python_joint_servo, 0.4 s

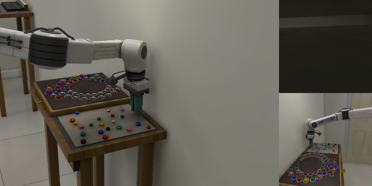R joints 64 88 -102 88 86 -74 30, 875 -283 27, 7 -1 -100, -9 -100 0, 12. Torso joints 495. Base. Camera 108 -1163 600, 61 69 -40, 76 -65 4
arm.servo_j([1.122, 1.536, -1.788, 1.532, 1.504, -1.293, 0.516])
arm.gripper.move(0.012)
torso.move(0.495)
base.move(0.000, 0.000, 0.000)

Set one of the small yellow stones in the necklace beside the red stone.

arm.servo_j([1.180, 1.593, -1.772, 1.782, 1.512, -1.322, 0.699])
arm.gripper.move(0.000)
